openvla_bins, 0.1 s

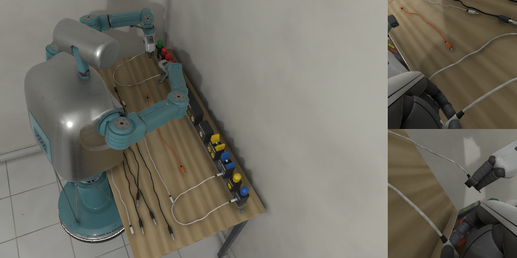R -159 -306 1759, 0 34 94, -46 -84 30, 0, tips 22 38 106, 19 55 109, 7 45 63. L -253 -423 1762, -18 24 95, -30 -94 18, 0, tips 18 -36 106, 19 -55 107, 7 -45 63. Base. Camera 1295, 11 -59 -80

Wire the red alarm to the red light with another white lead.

128 128 128 128 128 128 0 128 128 128 128 128 128 128 128 128 128 128 128 128 128 128 1 128 128 128 128 128 128 128 128 128 128 128 128
